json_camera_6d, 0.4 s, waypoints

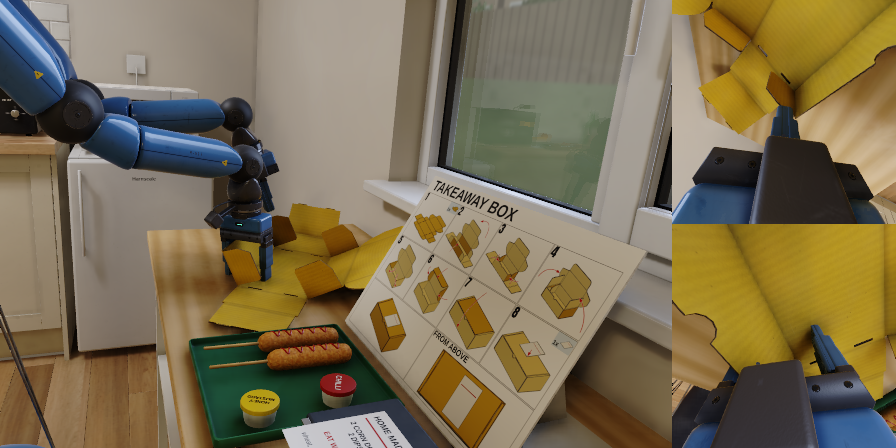R -182 97 1117, -1 96 30, 92 12 -37, 74. L -160 -44 1274, 27 88 39, -88 39 -27, 0. Base. Camera 417, 7 -96 -26
{"right": {"position": [-0.182, 0.097, 1.117], "rotation": [0.387, -0.270, 0.882, 0.922, 0.123, -0.367], "gripper": 0.074}, "left": {"position": [-0.160, -0.044, 1.274], "rotation": [0.393, 0.265, -0.881, -0.877, 0.394, -0.273], "gripper": 0.000}, "base": [0.000, 0.000, 0.000]}

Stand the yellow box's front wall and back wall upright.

{"right": {"position": [-0.182, 0.100, 1.116], "rotation": [0.163, -0.246, 0.956, 0.985, 0.093, -0.144], "gripper": 0.020}, "left": {"position": [-0.160, -0.044, 1.274], "rotation": [0.393, 0.264, -0.881, -0.877, 0.395, -0.273], "gripper": 0.000}, "base": [0.000, 0.000, 0.000]}
